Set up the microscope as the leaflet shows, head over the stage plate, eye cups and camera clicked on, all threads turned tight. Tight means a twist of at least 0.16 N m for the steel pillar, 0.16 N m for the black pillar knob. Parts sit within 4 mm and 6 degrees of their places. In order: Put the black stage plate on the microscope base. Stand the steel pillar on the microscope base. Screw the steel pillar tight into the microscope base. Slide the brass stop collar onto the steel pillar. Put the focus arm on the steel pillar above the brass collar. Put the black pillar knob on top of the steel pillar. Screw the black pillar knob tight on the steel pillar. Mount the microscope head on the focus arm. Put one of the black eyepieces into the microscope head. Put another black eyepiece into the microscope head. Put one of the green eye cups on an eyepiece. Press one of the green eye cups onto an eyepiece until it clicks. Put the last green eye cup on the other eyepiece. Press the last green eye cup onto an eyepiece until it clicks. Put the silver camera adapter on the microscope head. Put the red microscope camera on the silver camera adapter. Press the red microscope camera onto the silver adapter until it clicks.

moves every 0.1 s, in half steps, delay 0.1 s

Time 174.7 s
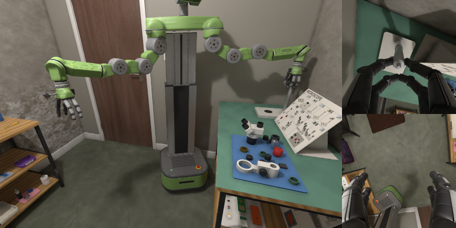C525 R355588449504599486413511549126t518426647i518574647m482574647r482426647e412534505 L719586552493600500493500400018t519516645i518482646m482495641r482505641e646521556

L500496507500548500500
L498498503500520500500
hold
hold
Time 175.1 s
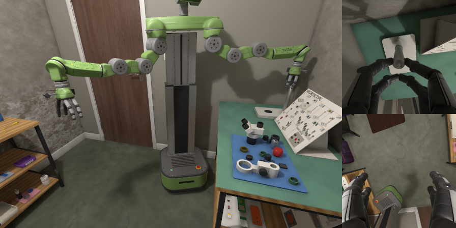C525 R355588449504599486413510549126t518426647i518574647m482574647r482426647e412534505 L719586554493600503456500410018t519516645i518482646m482495641r482505641e646519556

L497496501500498500500t499481492i501529486m500517491r500483491
Re500498500 Lt500493498i500511497m500506498r500494498e498510499
Lt500501500i500499500m500499500r500501500
Lt500501500
